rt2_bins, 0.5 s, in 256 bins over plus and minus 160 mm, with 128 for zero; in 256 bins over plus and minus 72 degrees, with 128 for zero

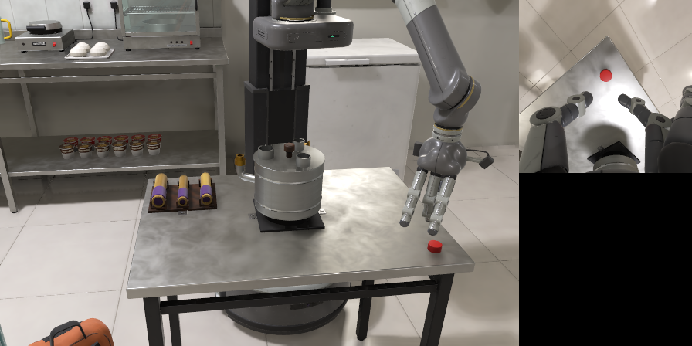R 750 97 111, 2 0 -100, 63 -78 1, 44, tips 0 -34 176, 30 125 157, 0 32 178, -30 125 157. Camera 1548 -587 663, -86 27 -43, 30 95 0

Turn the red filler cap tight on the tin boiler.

0 136 137 97 128 130 130 181 128 128 128 128 128 128 128 128 128 128 128 128
